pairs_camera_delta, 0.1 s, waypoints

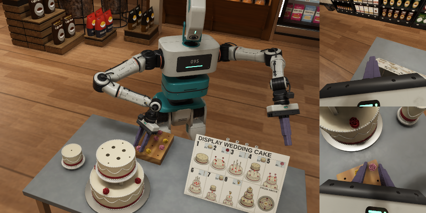R -114 220 1599, -36 88 32, -62 -48 62, 42. L 552 156 1269, 10 99 -14, -97 7 -21, 0. Base. Camera 1979, 4 -81 -59

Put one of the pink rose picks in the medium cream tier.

R: position x=+0 y=-1 z=+0 grip=-20 | L: position x=+0 y=+0 z=+0 rotation rx=+0.5 ry=-0.6 rz=-0.1 | base forward=+0 left=+0 turn_left=+0.0
